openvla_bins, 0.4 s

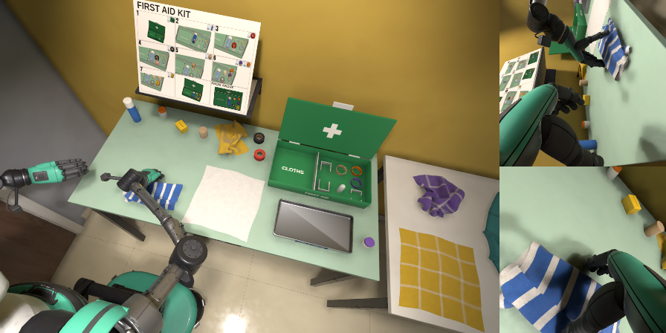R -423 90 1054, -7 64 76, 9 -76 65, 96, tips 15 -12 123, 22 105 124, 4 106 125, -12 107 122, -28 104 102. L -683 15 964, 13 -26 96, -99 2 14, 83, tips 15 3 125, 21 -96 126, 4 -96 125, -13 -96 122, -28 -96 107. Base. Camera 1019, 5 -48 -87

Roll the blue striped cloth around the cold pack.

124 143 120 128 130 131 255 128 128 128 128 128 128 128 128 128 128 128 128 128 128 128 128 128 128 128 128 128 222 128 128 128 128 128 128 128 128 128 128 128 128 128 128 128 128 128 128
